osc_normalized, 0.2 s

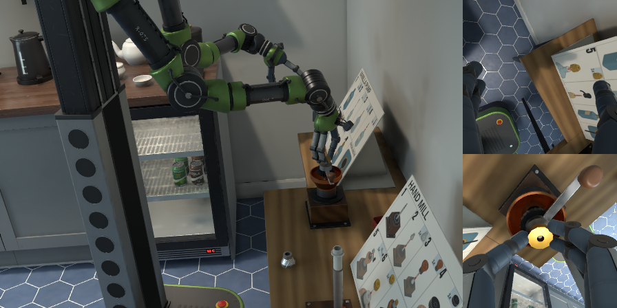R 564 23 197, -5 -10 -99, -50 -86 11, 21, tips 0 -21 145, 12 17 146, -12 18 146. L 393 571 228, 38 18 -91, 88 -37 30, 126, tips 0 75 145, 12 -74 147, -12 -74 147. Base. Camera 669 -1432 974, -23 86 -45, 97 20 -10

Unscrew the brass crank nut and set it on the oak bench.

[-0.004, 0.000, -0.003, -0.002, 0.013, 0.603, 0.94, 0.000, 0.077, -0.054, 0.000, -0.062, -0.031, 0.000, -0.061, -0.031, 0.002, 0.001, -0.001, 0.000, 0.000, 0.000, -1.00, 0.000, 0.000, 0.000, 0.000, 0.000, 0.000, 0.000, 0.000, 0.000, 0.000, 0.000, 0.000]
